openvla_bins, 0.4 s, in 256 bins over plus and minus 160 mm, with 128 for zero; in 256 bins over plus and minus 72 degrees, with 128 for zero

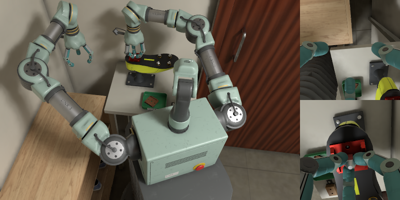R -75 -221 1280, -1 61 79, 75 -52 41, 10, tips 0 -12 145, 10 8 146, -13 5 146. L -317 -186 1177, -1 61 79, -30 -76 58, 70, tips 0 43 146, 37 -21 147, -37 -21 147. Base. Camera 1069, 1 -61 -79

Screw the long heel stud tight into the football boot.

128 128 128 127 177 191 35 128 128 128 128 128 128 128 129 128 128 128 128 128 128 128 125 128 128 128 128 128 128 128 128 128 128 128 128
